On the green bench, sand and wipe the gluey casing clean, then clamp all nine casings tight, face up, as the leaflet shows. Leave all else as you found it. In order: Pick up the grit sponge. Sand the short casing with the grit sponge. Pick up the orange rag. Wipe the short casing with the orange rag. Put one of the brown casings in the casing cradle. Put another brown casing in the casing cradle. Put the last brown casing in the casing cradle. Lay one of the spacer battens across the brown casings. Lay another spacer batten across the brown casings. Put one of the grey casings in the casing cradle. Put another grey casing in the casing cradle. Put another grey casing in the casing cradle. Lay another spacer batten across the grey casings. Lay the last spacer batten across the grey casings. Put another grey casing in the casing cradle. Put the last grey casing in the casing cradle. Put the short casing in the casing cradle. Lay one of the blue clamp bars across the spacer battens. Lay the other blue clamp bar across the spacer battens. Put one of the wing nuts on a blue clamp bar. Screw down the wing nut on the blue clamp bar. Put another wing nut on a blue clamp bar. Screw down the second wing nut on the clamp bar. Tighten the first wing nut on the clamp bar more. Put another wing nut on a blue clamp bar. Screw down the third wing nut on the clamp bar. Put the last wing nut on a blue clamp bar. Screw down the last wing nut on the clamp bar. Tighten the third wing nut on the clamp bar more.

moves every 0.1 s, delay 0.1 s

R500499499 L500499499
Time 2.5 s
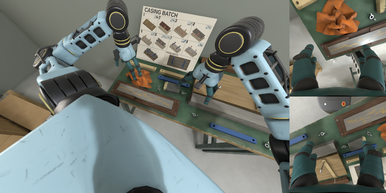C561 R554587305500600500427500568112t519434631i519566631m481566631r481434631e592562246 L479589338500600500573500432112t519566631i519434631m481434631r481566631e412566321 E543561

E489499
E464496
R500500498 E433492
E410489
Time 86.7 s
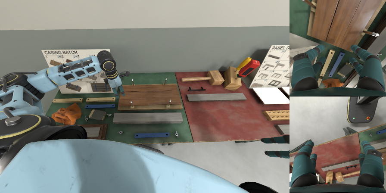C558 R610581251500600500404500527112t519434631i519566631m481566631r481434631e610540176 L459623337501600500541500409062t519539631i519460631m481460631r481539631e394566295 E516558

L490501498500503500500t500497500i500503500m500503500r500497500
L479504498500506500500t500488500i500512500m500512500r500488500
L464507498500510500500t500488500i500512500m500512500r500488500
L452510498500513500500t500490500i500512500m500512500r500489500
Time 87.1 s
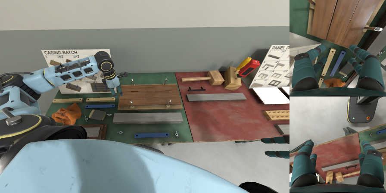C558 R610581251500600500404500527112t519434631i519566631m481566631r481434631e610540176 L455623336501600500537500407050t519532631i519466631m481466631r481534631e392565294 E516558

L444511498500515500500t500493499i500512498m500512498r500488498
L440511497500516501500t500498500i500504500m500504500r500497500
L441511498500516501500t500491498i500512497m500513497r500487497
L444510498500515501500t500501501i500498501m500498501r500502501
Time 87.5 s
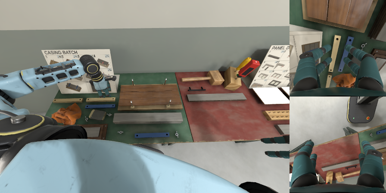C558 R610581251500600500404500527112t519434631i519566631m481566631r481434631e610540176 L437627336501600500520500402032t519524631i519477630m481477630r481523630e385557284 E516558

L454509498500513500500
L465506498501509500500
L480503498501505500500
L491501499500502501500
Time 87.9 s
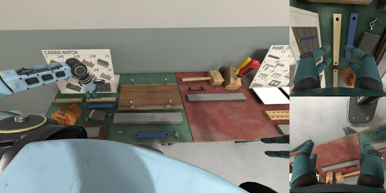C558 R610581251500600500404500527112t519434631i519566631m481566631r481434631e611540176 L421630335501600500506500400033t519525631i519476631m481476631r481524631e381550277 E516558

L498500499
hold
hold
hold
hold
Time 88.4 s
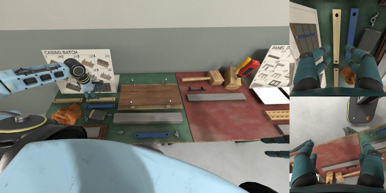C558 R610581251500600500404500527112t519434631i519566631m481566631r481434631e610540176 L420631335500600500505500400034t519525631i519475631m481475631r481525631e380549276 E516558

L501508500
L502516501500501500500
L504525502
L503528502501501500500
L503528501
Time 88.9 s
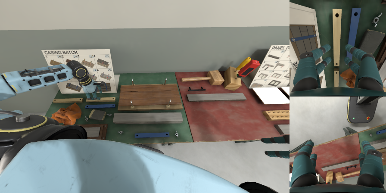C558 R610581251500600500404500527112t519434631i519566631m481566631r481434631e610540176 L421635336500600500504500400034t519525631i519475631m481475631r481525631e381551278 E516558

L501525501
L501522500
L500519499
L500512499
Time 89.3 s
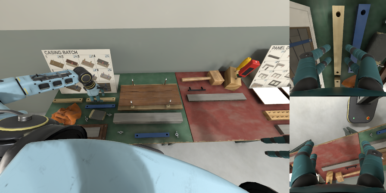C558 R610581251500600500404500527112t519434631i519566631m481566631r481434631e610540176 L421645337500600500504500400034t519525631i519475631m481475631r481525631e383556280 E516558

hold
hold
Lt500493500i500506500m500506500r500494500
Lt500497500i500502500m500502500r500498500
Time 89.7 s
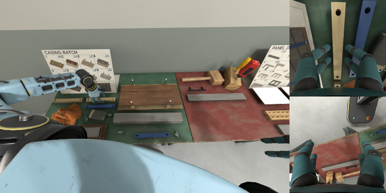C558 R610581251500600500404500527112t519434631i519566631m481566631r481434631e610540176 L421648337500600500504500400034t519525631i519475631m481475631r481525631e383557281 E516558

Lt500493498i500510498m500510498r500490498
Lt500494500i500505500m500505500r500495500
Lt500495500
Lt500499500i500502500m500502500r500498500
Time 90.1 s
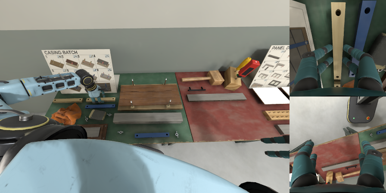C558 R610581251500600500404500527112t519434631i519566631m481566631r481434631e610540176 L421648337500600501504501400021t519519631i519481630m481481630r481519630e383557281 E516558

Lt500494497i500512496m500512496r500489496
Lt500488494i500521491m500520491r500481491
Lt500487494i500522490m500522490r500479490
Lm500520491r500480491
Li500520491
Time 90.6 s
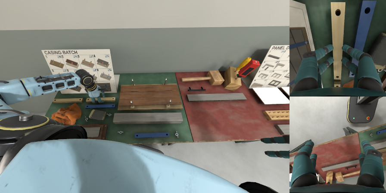C558 R610581251500600500404500527112t519434631i519566631m481566631r481434631e611540176 L421648337500600501504501400018t519517630i519482630m481482630r481517630e383557281 E516558

Lm500520491
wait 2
L500488499
L502477499499502500500
L508467500499508500500
L516466501499514500500
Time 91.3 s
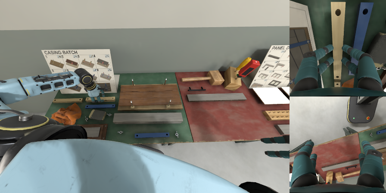C558 R610581251500600500404500527112t519434631i519566631m481566631r481434631e611540176 L422644336500600500503500400018t519517630i519483630m481483630r481517630e383556280 E516558

L523472502500519499500
L526480502500522499500
L527485502500524500500
L527486502500524500500
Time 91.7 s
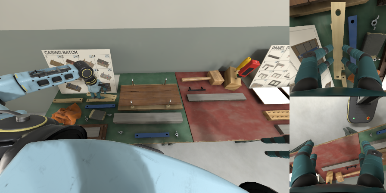C558 R610581251500600500404500527112t519434631i519566631m481566631r481434631e610540176 L428635337501600500483500401018t519517630i519483630m481483630r481517630e383555281 E516558

L528486502500524500500
L528486502500524500500
L528486502500524500500
L527487502500524500500e511508516
